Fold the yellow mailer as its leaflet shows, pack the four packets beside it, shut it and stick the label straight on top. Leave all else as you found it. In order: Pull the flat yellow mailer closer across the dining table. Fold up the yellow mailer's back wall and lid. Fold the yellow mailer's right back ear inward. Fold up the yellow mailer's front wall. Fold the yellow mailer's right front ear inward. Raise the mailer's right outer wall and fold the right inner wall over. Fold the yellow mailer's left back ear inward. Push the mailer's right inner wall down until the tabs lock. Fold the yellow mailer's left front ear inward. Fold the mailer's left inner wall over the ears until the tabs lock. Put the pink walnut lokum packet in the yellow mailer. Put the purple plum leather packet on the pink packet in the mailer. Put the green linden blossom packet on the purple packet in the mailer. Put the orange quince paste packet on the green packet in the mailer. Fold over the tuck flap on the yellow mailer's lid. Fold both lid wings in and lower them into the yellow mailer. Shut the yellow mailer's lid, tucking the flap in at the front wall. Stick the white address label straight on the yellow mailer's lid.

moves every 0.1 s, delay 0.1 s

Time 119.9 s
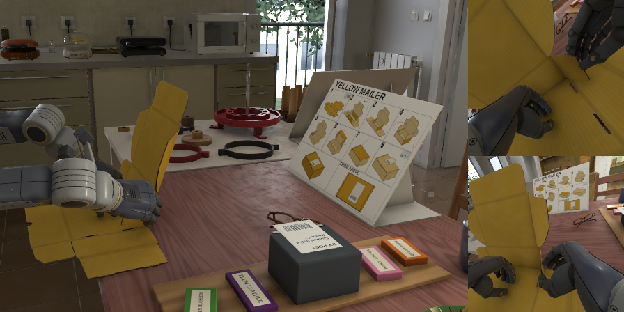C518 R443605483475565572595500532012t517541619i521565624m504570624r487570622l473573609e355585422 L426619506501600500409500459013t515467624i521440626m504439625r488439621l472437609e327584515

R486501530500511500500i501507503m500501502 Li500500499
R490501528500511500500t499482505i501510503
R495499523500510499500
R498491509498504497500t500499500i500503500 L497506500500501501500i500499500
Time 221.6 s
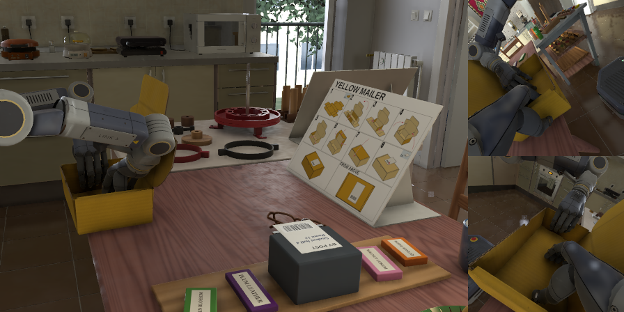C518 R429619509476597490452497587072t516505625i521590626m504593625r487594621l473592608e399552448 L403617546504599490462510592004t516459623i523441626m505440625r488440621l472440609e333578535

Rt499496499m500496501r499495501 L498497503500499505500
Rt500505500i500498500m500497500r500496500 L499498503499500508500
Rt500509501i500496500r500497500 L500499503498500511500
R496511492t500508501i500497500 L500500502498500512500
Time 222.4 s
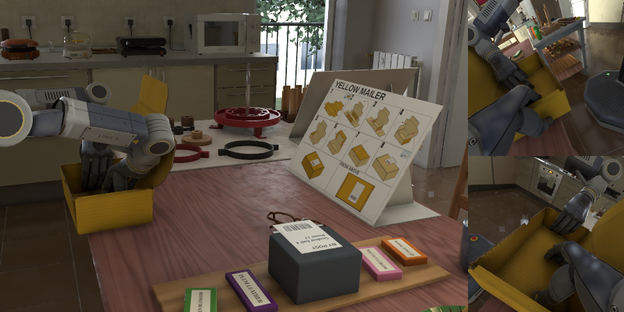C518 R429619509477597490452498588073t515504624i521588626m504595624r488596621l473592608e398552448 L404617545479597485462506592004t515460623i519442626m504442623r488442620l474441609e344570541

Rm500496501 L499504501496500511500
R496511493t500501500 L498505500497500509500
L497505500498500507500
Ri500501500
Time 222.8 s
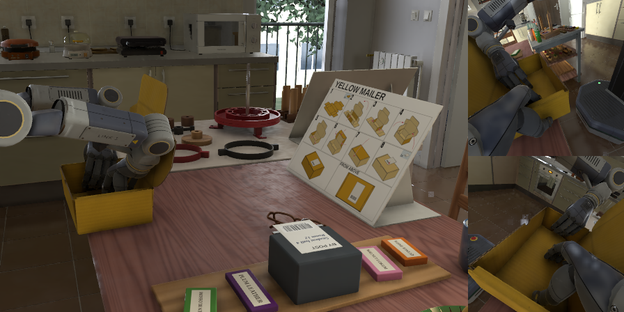C518 R429619509477597490452497588073t515504624i521589626m504595624r488596621l473592608e399552448 L404617545469593481462506592004t515461623i519442625m504442623r488442620l473442609e349566543

L497506500499499505500
hold
hold
hold
L497506500498499506500t503484494i502515494m500506498r499500500
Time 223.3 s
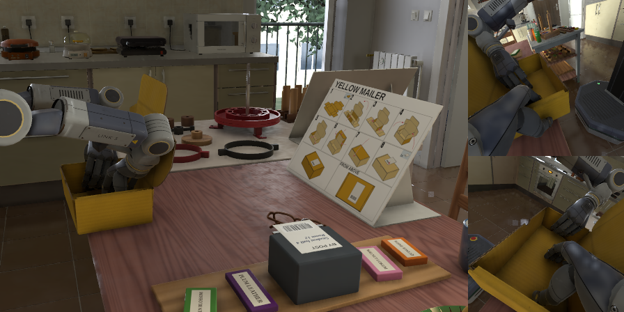C518 R429619509477597490452497588074t515504624i521590626m504595624r488596621l473592608e399552448 L404617545468593481462506592004t515461623i519442625m504442623r488442620l473442609e349566543

L497507500498499507500t502489496i502512495m500504499r499499501
L497508500498499508500t502491497i501510496r499498501
Rt501500500 Lt501493498i499508497m501503500
L496508500498499508500i499506498m500500502r501500500
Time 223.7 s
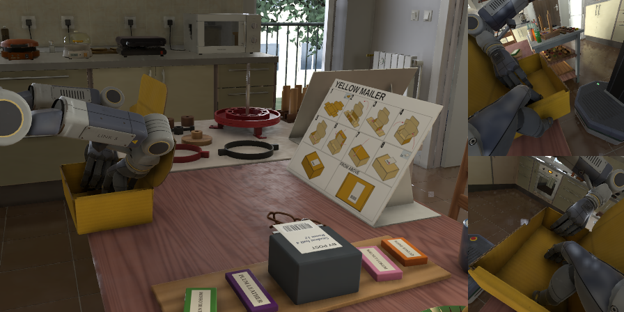C518 R429619509477597490452497588074t514504624i521590626m504595624r487596621l473592608e399552448 L404617545467592481462506592005t515462623i521442626m504442623r487441621l473442609e350565543

Rt501500500 Lt501494498l499499500
Lt501495498i500505498m500500501
Lr500499500
Lt501496499
Lt501494498i500507498
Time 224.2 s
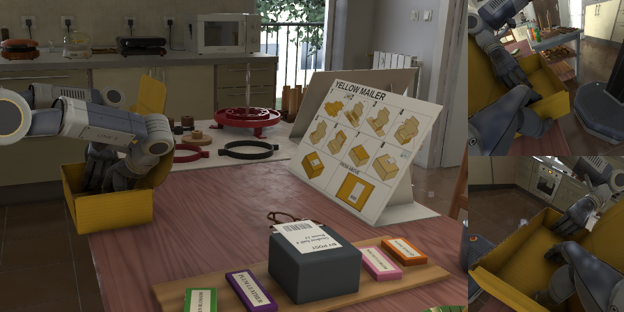C518 R429619509477597490452497588074t514504624i521590626m504595624r487596621l473592608e399552448 L404617545467592481462505592005t515462623i521441626m504441624r488440621l472441609e350565543

Lt502484494i500512496m500503499r500501500
Lt503474488i499517493m500506498r500502499l500501500
Lt504472486i499518492m500507497
Lt504473487r500502499
Lr500501500l500501500
L496508499497499508500
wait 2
R497508493497499498500 L496507499500499504500
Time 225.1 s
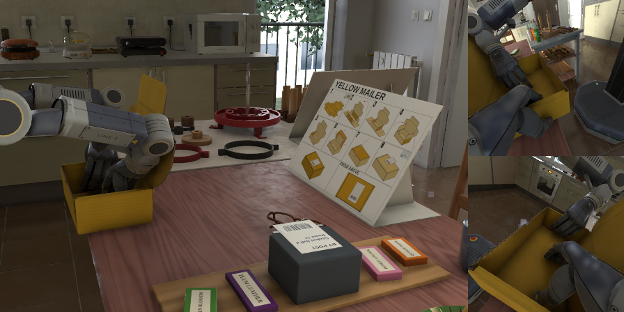C518 R429619509477597490452497588074t514504624i521590626m504595624r487596621l473592608e399552448 L404617545467592481463505593004t515461623i522442626m504442624r488441621l473442609e350565543

R496504493499500495500 L495507499503498499500
R495496493501501492500 L494505498505498495500
R494486495502503491500t500499500i500501500 L493504497508499491500
R493473498502507492500m500497501 L493502497510499487500t503474487r500503499l501502500
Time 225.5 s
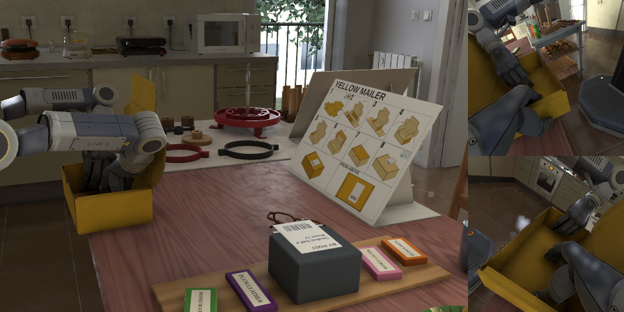C518 R428617507487599494454499589072t515504624i521590626m504591625r487592621l473592608e391565441 L404617545478597490462501592003t516460623i522442625m504442624r488441621l472442609e342572539

R493465498502510493500m500499500 L493502497510500486500
R493461497502513493500 L494502497509500488500
R495461494502515494500t500499500m500501500 L497503498507500490500
R499467489501515495500m500501500 L503504497
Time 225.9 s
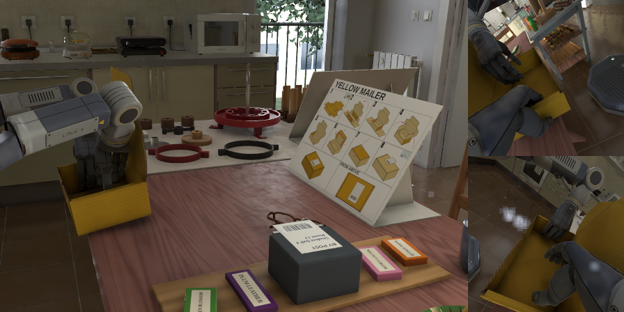C518 R426600506497600499471500596073t515503624i521591626m504591625r487591621l473592608e383573435 L403616545497600502461497592004t516460623i522442625m504441624r488441621l473442609e333579533

R503476483500516497500i500501500r500501500l500501500 L510504496502500498500
R506484476500517499500 L520504492501501500500
R509488471500517499500t500499500m500501500 L527504488501501500500
R511491467500517500500l499502499 L533504485501501499500i498515494m501507497l501503499
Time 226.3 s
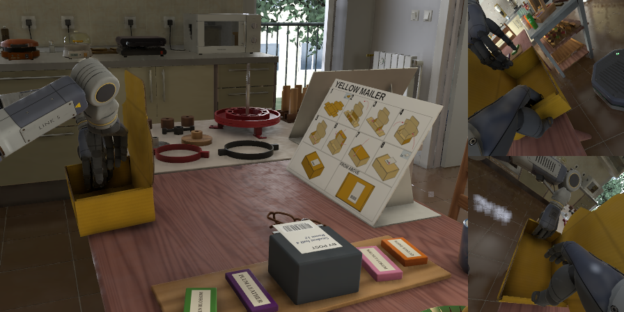C518 R428592497500600500497500600074t515503624i521591626m504591625r487592621l473592608e379577431 L410617542498600503462497593004t515461623i522443625m504442624r488441621l472442610e338576534

R512492465500518500500t500498500i500501500m500501500r500501500 L537502485
R512493464500519500500t500499500 L538502485501501499500
R512493463500519500500t500499500i500501500m500501500r500501500 L537502485
R513494462500519500500 L535502485
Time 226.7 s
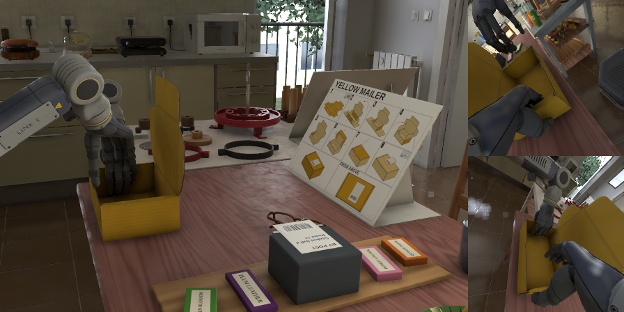C518 R434588481500600500525500597076t515501624i521592626m504592625r487593621l473591609e374580425 L426617536497600503464496593004t515461623i522443625m505442625r488441621l472442609e350569536

R513494462499518500500t500499500i500501500m500501500r500501500l499504498 L533502486500501498500
R513495462499518500500 L530502487
R513495462500519500500t500499500i500501500m500501500r500501500 L526502489
R513495461500519500500 L520502491
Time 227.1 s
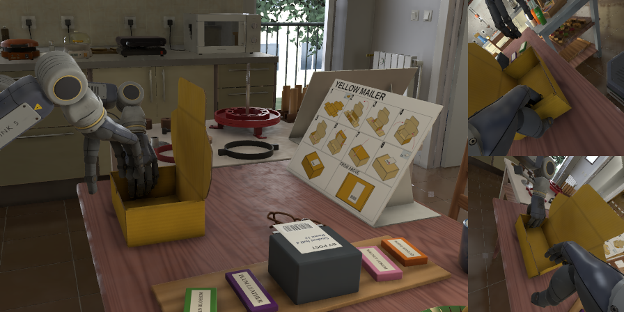C518 R440586464500600500552500585078t515500624i521593626m504593625r487594621l473591608e371582422 L440617531498600503465497594004t516461623i522443625m505442625r488441621l472442609e362558535

R513494461499518500500t500499500i500501500m500501500r500501500l499505498 L513502493501500499500t502475489i498513496l502502499
R513495461499518500500m500501500 L507502496t501482493i499509497m500505498r500502500
R513496462500518500500t500499500i500501500m500501500r500501500 Lt501488496i499506498m500503498r500501500l501501500
R512496466500516500500m500501500r500501500 Lt501496498i500502499m500501499
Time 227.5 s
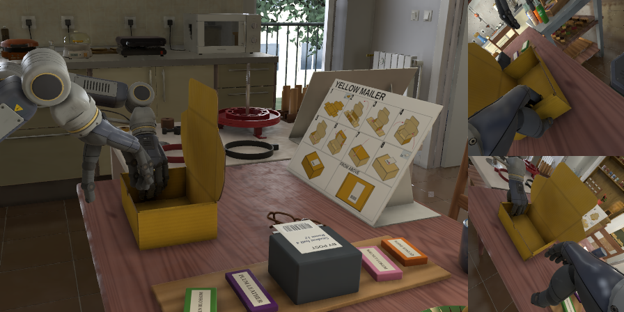C518 R446584447500600500574500568080t515499624i521594626m504594625r487595621l472594607e371582419 L444617529498600503466496594005t515462623i521443625m505442625r487441621l473442609e367553534

R511496471499514500500t500498500i500502500m500501500r500502500l500503499 L499502499t500499500i500499500m500499500r500500499l499500500
R509497477499511500500m500501500r500501500 L499500499t500501500i500498500m500498500r500498500l500498500
R506498482500508500500m500501500r500501500 L499494500r500498500l500498500
R503498488500505499500 L498480501t500501499i500498500m500498500r500497500l500497500
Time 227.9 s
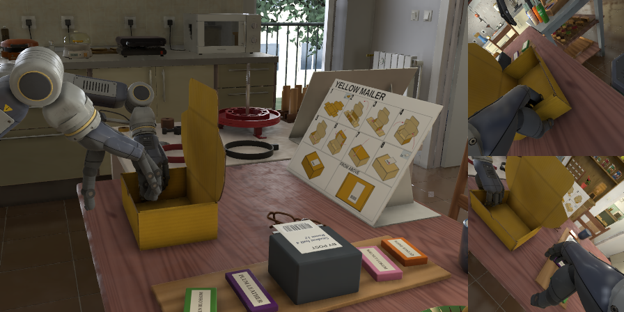C518 R450583436499600500584500554083t515498624i521596626m504595625r487596621l472597606e372582418 L444616528498600503465496594009t515464624i521441625m504440625r487440621l473441609e366554534

R500498495500503499500 L497467502t500503499i501496500m500496500r500496500l500496500
R499499498 L496461504t500512500i500490500m500491500r500490500l499488500
L494462506500499500500t500507501i500495500m500496500r500496500l500494500
L487468513500495500500t500510501i499491500m500492500r500492500l501491500
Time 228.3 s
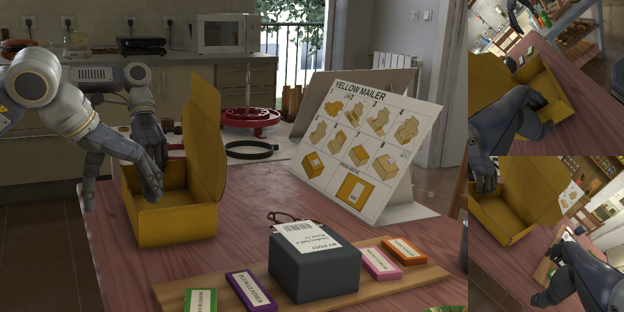C518 R450583434500600500586500551083t515497624i521596626m504595625r487596621l472597606e372582418 L443601530499600504465496593024t515472624i522433625m504433625r487432621l472432610e364556535

L477475520500491500500t500505501i499496501m500496501r500496500l501495500
L468481528500487500500t500506500i500494500m500494500r500494501l500493500
L463484533500485500500i500497500m500497500
L460487535500484501500t500504500i500496500m500496500r500496500l500496500
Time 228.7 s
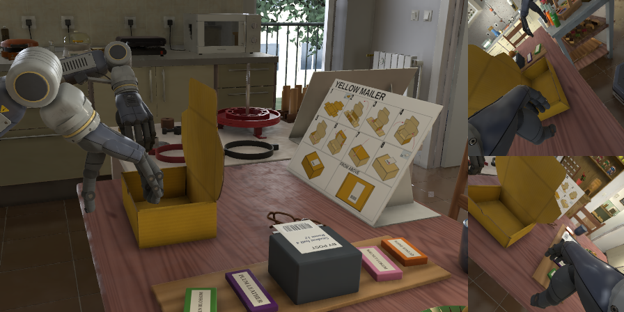C518 R451583434500600500586500551083t515497624i521596626m504595625r487596621l472597606e372582418 L430591542499600504448496585036t515478624i521428625m504428625r487427622l472425610e353565539

L460488535500483501500t500504500m500497500r500497500l500497500
L460489535500483500500i500497500m500497500r500497500l500497500
L462490534500484500500t500504500i500497500m500496500r500497500l500497500
L469492527500487501500
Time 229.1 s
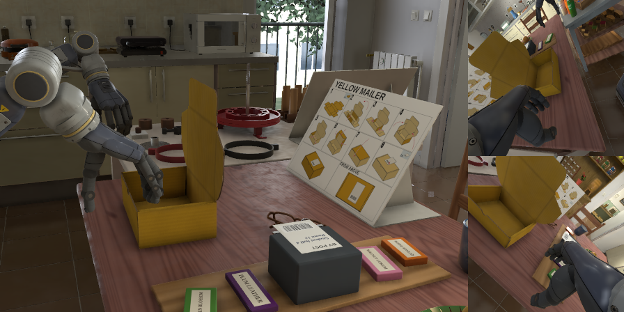C518 R450583435500600500586500551083t515497624i521596626m504595625r487596621l472597606e372582418 L413587557498600503428497569043t515482624i521424625m504424625r487423622l472421610e342572541

L478494518500491501500i500498500
L489497509500495500500
L497499502
hold
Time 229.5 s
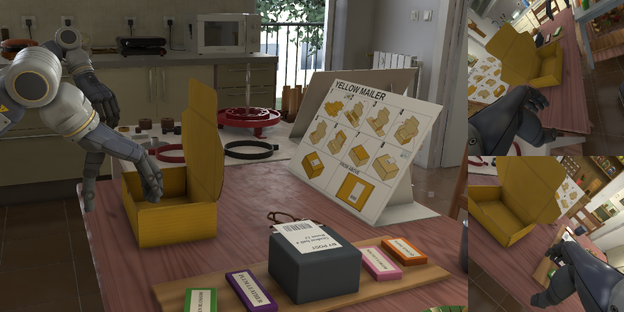C518 R451583435500600500586500551083t515497624i521596626m504595625r487596621l472597606e372582418 L407585562498600502422497562047t515484624i521422625m504422625r487422622l472420610e339573541

hold
R499498500 L499497499
R499492500e500492503 L499492499e499491503
R499484500e500483503 L499485500e499483503
R499478499e501479501 L499478500e501478502
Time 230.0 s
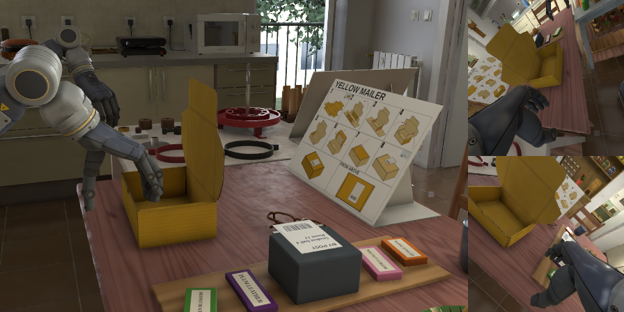C518 R451580435500600500586500552083t515497624i521596626m504595625r487596621l472597606e372578419 L407583562497600503422496563047t515484624i521422625m504422625r487422622l472420610e339569542

R499474499e505478500 L499473499e503477502
R499476499e504478500 L499476499e503478502
R499479499e502479500 L499479499e502479501
R499481499e500480500 L499481499e501479500
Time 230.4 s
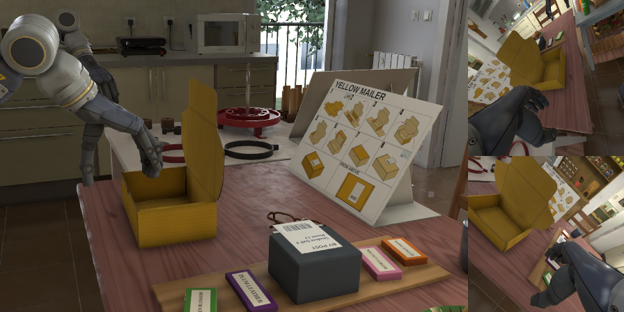C518 R451570435500600500586500551083t515497624i521596626m504595625r487596621l472597606e373569419 L407572562498600503422496563047t515484624i521422625m504422625r487422622l472420610e339560542

R499481500e500480500 L499480500e501479501
R499481500e500480500 L499480500e501479501
R499480500e501480500 L499480499e501479501
R499482499e499480500 L499483499e500480500
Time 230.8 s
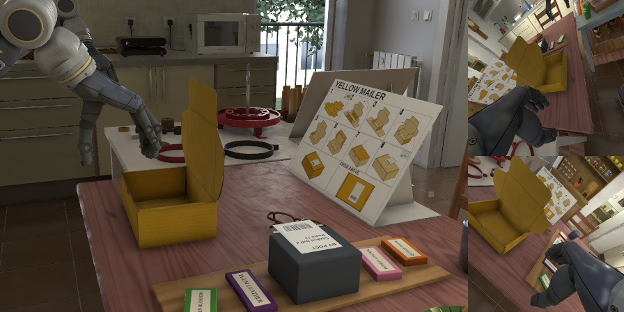C518 R451561435500600500586500551083t515497624i521596626m504595625r487596621l472597606e373560419 L407564563498600503422497563047t515484624i521422625m504422625r487422622l472420610e339551542

R499489499e496484500 L499489499e499484499
hold
hold
hold
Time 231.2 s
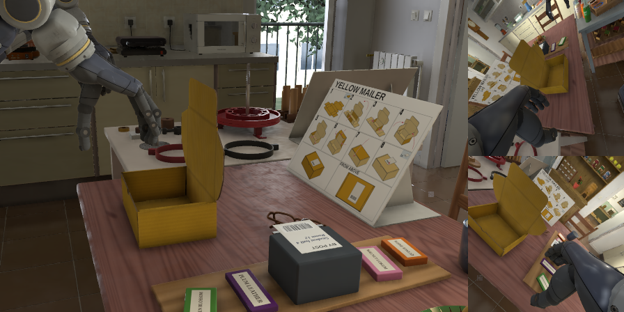C518 R450558435500600500586500551083t515497624i521596626m504595625r487596621l472597606e372556419 L407560562497600502422496563047t515484624i521422625m504422625r487422622l472420610e339547542

L500499500500500500500
hold
B502499500
B507496502
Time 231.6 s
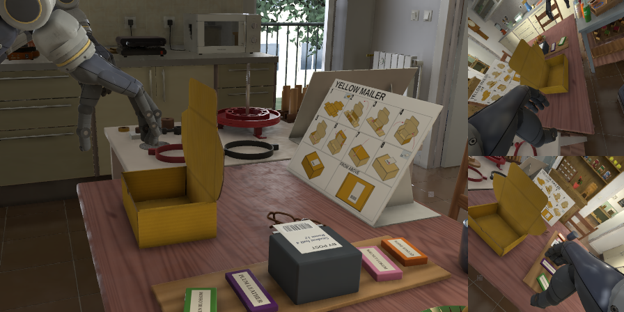C518 R451557435500600500586500551083t515497624i521596626m504595625r487596621l472597606e372556419 L407560562497600502422496563047t515484624i521422625m504422625r487422622l472420610e339547542

B514492505
B523488508
B531485509
B537481511
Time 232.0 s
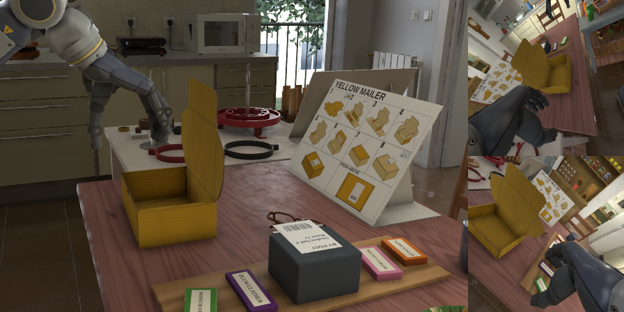C518 R459557436501600500585500553083t515497624i521596626m504595625r487596621l472597606e383556419 L413560563498600502421497561047t515484624i521422625m504422625r487422622l472420610e348547541

B543478513
B548475515
B551474516
B553473517
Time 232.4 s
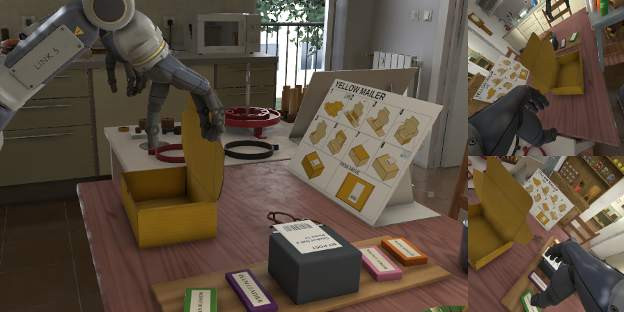C518 R482557440500600500583500556083t515497624i521596626m504595625r487596621l472597606e408556420 L431560565497600502419497558047t515484624i521422625m504422625r487422622l472420610e367547541

B555472518
B555472518
B553473517
B551474515
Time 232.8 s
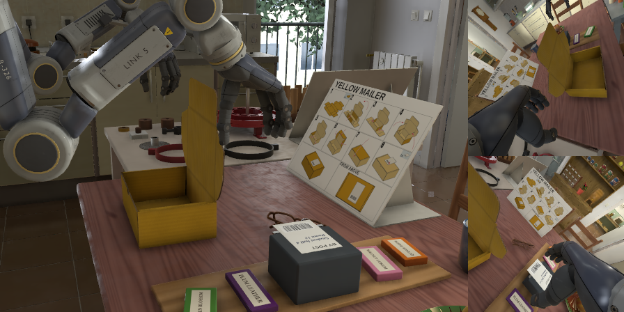C518 R510557447500600500579500561083t515497624i521596626m504595625r487596621l472597606e436556423 L452560569497600502416496554047t515484624i521422625m504422625r487422622l472420610e389547541

B547476514
B542478514
B536481512
B530485509
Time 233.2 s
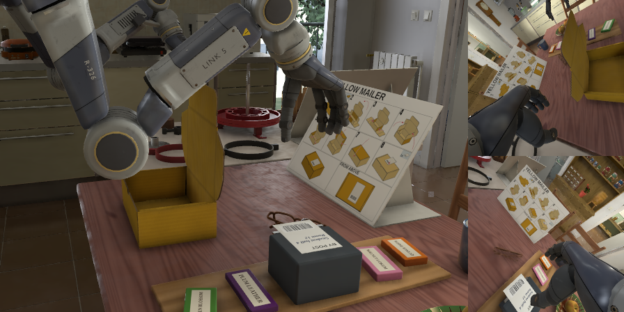C518 R533558454500600500577500564083t515497624i521596626m504595625r487596621l472597606e459556426 L470560573497600502413496550047t515484624i521422625m504422625r487422622l472420610e407547542

B523489507
B515492505
hold
hold
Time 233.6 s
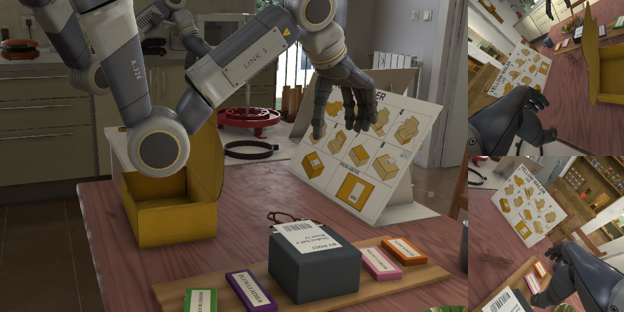C518 R543558457500600500575500566083t515497624i521596626m504595625r487596621l472597606e467556428 L478560575497600502412496548047t515484624i521422625m504422625r487422622l472420610e413547543

hold
hold
hold
hold
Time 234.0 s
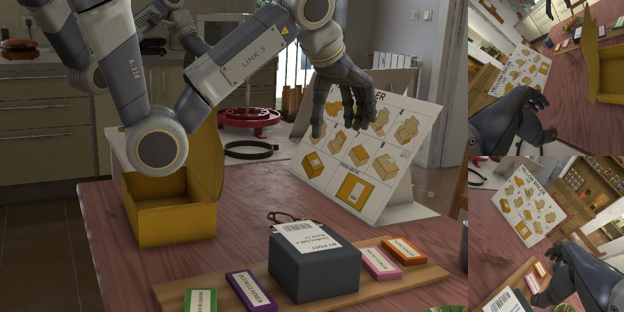C518 R541557457500600500575500566083t515497624i521596626m504595625r487596621l472597606e467556428 L476560575497600502412497548047t515484624i521422625m504422625r487422622l472420610e413547543

hold
hold
hold
R498499499
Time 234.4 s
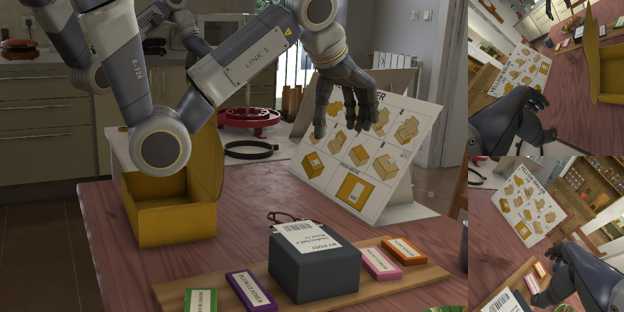C518 R542557457500600500575500566083t515497624i521596626m504595625r487596621l472597606e467556428 L477560575497600502412496548047t515484624i521422625m504422625r487422622l472420610e413547543

hold
Ri499501500m500497500
Rt500497500i497504499m500481494r500486499l500496502
Rt501493500i496507499m501457477r501461488l503471503
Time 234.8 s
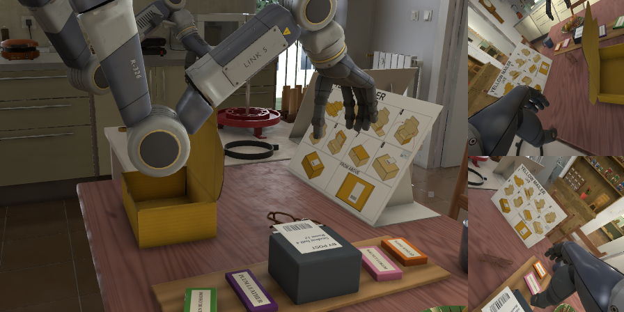C518 R542557457500600500575500566083t515497624i521597626m504594625r487596621l472597606e467556428 L477560575497600502412496548047t515484624i521422625m504422625r487422622l472420610e413547543

Rt500491499i495508498m502455459r502448463l506446487
Rm502469457r503459449l507447459
Rt500497499r502481461l505472454
Rr501496483l502495467
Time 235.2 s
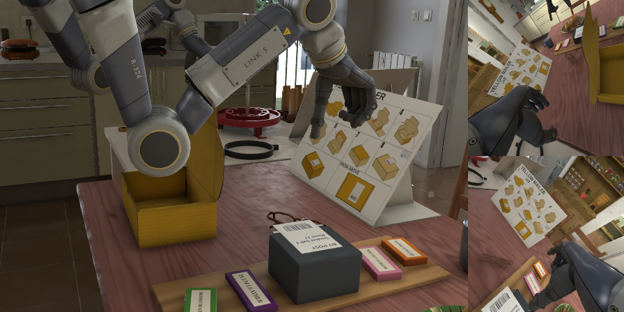C518 R542557457500600500575500566071t515489623i516605624m506545582r490541579l480539583e467556428 L477560575497600502412496548047t515484624i521422625m504422625r487422622l472420610e413547543

Rm500499496l499502490
Rr500500498l501500498
Rl500500498
Rt500503501i500497501l500500498
R501501498500501500500t500502501i500498501r500500498l500500498
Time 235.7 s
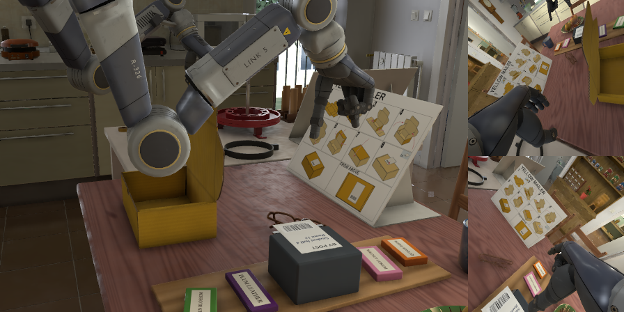C518 R542557457500600500575500566071t515488623i515605624m506543575r490539569l479539561e467556428 L477560575497600502412496548047t515484624i521422625m504422625r487422622l472420610e413547543

R503504497500503500500t500504501i500496501r500500498l500500498
R506510494500505500500t500503501
R510514492500507500500i499495501r500501498
R513518490500509500500t500503501i499496501
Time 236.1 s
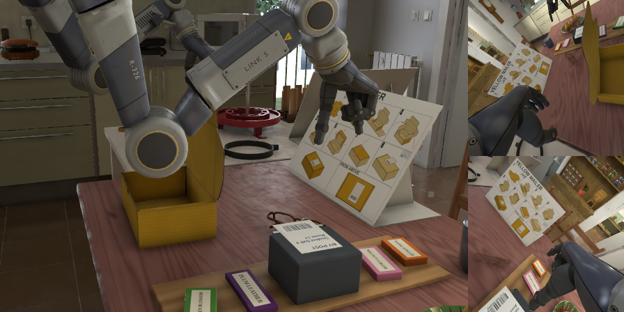C518 R545561455500600500580500560065t515492624i515600625m506543575r490539567l479539560e466557427 L477560575497600502412496548047t515484624i521422625m504422625r487422622l472420610e413547543

R515522488500511500500t500508502i500491502m500500498r500501498l500501499
R516525487500513500500t500503500i500497500m501500500r500501500l500501500
R517527486500513499500i500497499
R518528487500513499500t500499499m500500501r500500501l500500501
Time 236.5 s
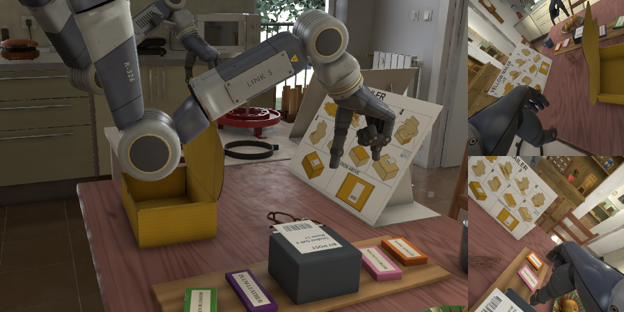C518 R552572449500600500590500545056t515497625i515594626m507543574r490541566l479540559e463557426 L477560575497600502412496548047t515484624i521422625m504422625r487422622l472420610e413547543

R518529487500513500500t500501499i500497500
R516528488500512500500t500503499i500497500
R514527488500511499500t500503499i500495500
R512528490500509499500t500505500
